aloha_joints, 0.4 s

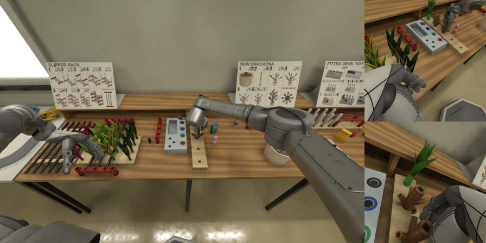R joints 78 15 -84 60 -134 70 -91, 712 51 95, 0 0 -100, 96 -29 0, 44, tips 14 20 134, 26 81 136, 6 81 135, -11 43 71. L joints -20 60 34 131 102 -96 34, 319 429 254, -49 -50 -72, -87 18 46, 104, tips 9 10 133, 25 -112 135, 7 -113 135, -11 -113 131. Torso joints 750. Base. Camera 135 22 714, 71 16 -69, 22 -98 0
[-0.355, 1.053, 0.588, 2.293, 1.782, -1.681, 0.593, 1.00, 0.009, 0.010, 0.133, 0.025, -0.112, 0.135, 0.007, -0.113, 0.135, -0.011, -0.113, 0.131, 1.362, 0.263, -1.458, 1.048, -2.339, 1.221, -1.585, 0.43, 0.014, 0.020, 0.134, 0.026, 0.081, 0.136, 0.006, 0.081, 0.135, -0.011, 0.043, 0.071, 0.750, 0.000, 0.000, 0.000]

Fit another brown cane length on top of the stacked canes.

[-0.355, 1.053, 0.588, 2.293, 1.782, -1.681, 0.593, 1.00, 0.009, 0.010, 0.133, 0.025, -0.112, 0.135, 0.007, -0.113, 0.135, -0.011, -0.113, 0.131, 1.363, 0.264, -1.458, 1.048, -2.339, 1.221, -1.585, 0.27, 0.015, 0.029, 0.134, 0.026, 0.070, 0.136, 0.006, 0.073, 0.135, -0.011, 0.044, 0.071, 0.750, 0.000, 0.000, 0.000]
